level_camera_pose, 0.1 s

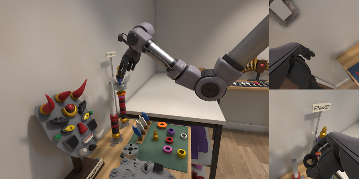R -74 140 687, -40 91 -14, -21 6 98, 19, tips 14 22 124, 22 69 125, 5 45 63, -12 43 55, -28 40 51. L -323 218 -52, 0 100 0, 94 0 -34, 96, tips 15 12 123, 26 -105 124, 5 -106 125, -16 -106 122, -40 -102 103. Base. Camera 500, -2 30 95, 100 6 0
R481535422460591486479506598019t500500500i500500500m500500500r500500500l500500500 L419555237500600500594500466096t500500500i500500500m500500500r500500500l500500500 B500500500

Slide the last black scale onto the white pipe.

R471534419463591480466506594004t503517496i499483495r500499501
